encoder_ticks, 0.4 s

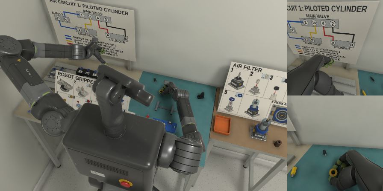R joints 35 8 -32 62 38 -38 35, 608 -16 19, 6 64 -76, 100 -10 0, 10, tips 15 29 124, 16 65 125, 6 43 73, -10 40 65, -21 39 58. L joints -41 124 21 111 48 -24 125, 532 303 270, 29 -51 -81, -86 -50 0, 96, tips 15 12 123, 21 -106 124, 4 -106 125, -13 -107 122, -28 -104 102. Torso joints 380. Base. Camera -355 -198 1159, 61 19 -77, 30 -95 0
2441,2136,1686,2750,2483,1615,2449,10,15,29,124,16,65,125,6,43,73,-10,40,65,-21,39,58,1578,3457,2292,3310,2597,1779,3467,96,15,12,123,21,-106,124,4,-106,125,-13,-107,122,-28,-104,102,380,0,0,2048

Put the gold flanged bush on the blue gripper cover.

2442,2139,1689,2770,2474,1596,2463,0,16,37,122,16,57,123,6,43,69,-9,40,60,-21,39,55,1578,3457,2292,3310,2597,1779,3468,96,15,12,123,21,-106,124,4,-106,125,-13,-107,122,-28,-104,102,380,0,0,2048
